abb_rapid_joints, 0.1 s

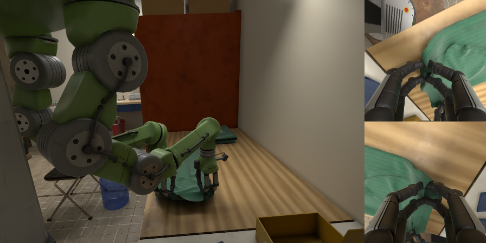R joints 5 -33 70 65 140 124 -106, 433 -212 79, 4 6 -100, -53 -85 -7, 0, tips 19 -9 145, 18 8 145, -18 4 143, -18 -5 144. L joints -52 -23 53 77 40 -125 -70, 326 -91 80, 12 -4 -99, 96 26 10, 1, tips 19 9 145, 18 -8 144, -18 -8 144, -18 7 144. Torso joints 772. Base. Camera -153 -552 533, 77 59 -25, 60 -80 -5
T_ROB_R: MoveAbsJ [4.8,-33.1,69.6,65.3,140.3,124.2,-105.7], vmax, fine, tool0;
T_ROB_R: g_MoveTo 0.2;
T_ROB_R: Set_thumb [18.7,-8.7,144.6];
T_ROB_R: Set_index [18.4,7.5,144.5];
T_ROB_R: Set_middle [-18.4,4.4,143.3];
T_ROB_R: Set_ring [-18.4,-5.3,143.7];
T_ROB_L: MoveAbsJ [-52.1,-23.3,53.4,76.7,40.2,-125.2,-70.0], vmax, fine, tool0;
T_ROB_L: g_MoveTo 1.1;
T_ROB_L: Set_thumb [18.7,9.1,144.6];
T_ROB_L: Set_index [18.4,-8.0,143.7];
T_ROB_L: Set_middle [-18.4,-8.3,144.1];
T_ROB_L: Set_ring [-18.4,7.5,144.0];
Set_torso [771.9];
Set_base [0.0,0.0,0.0];

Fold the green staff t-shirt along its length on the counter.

T_ROB_R: MoveAbsJ [4.8,-33.1,70.8,65.4,139.7,125.9,-105.5], vmax, fine, tool0;
T_ROB_R: g_MoveTo 0.0;
T_ROB_R: Set_thumb [18.0,11.5,133.4];
T_ROB_R: Set_index [18.4,-21.6,126.3];
T_ROB_R: Set_middle [-18.4,-21.5,127.2];
T_ROB_R: Set_ring [-18.4,21.4,127.5];
T_ROB_L: MoveAbsJ [-51.7,-24.2,55.2,77.2,41.0,-126.9,-67.9], vmax, fine, tool0;
T_ROB_L: g_MoveTo 0.0;
T_ROB_L: Set_thumb [18.7,-10.1,134.3];
T_ROB_L: Set_index [18.4,19.0,127.7];
T_ROB_L: Set_middle [-18.4,20.5,127.1];
T_ROB_L: Set_ring [-18.4,-20.6,127.0];
Set_base [0.0,0.1,0.0];
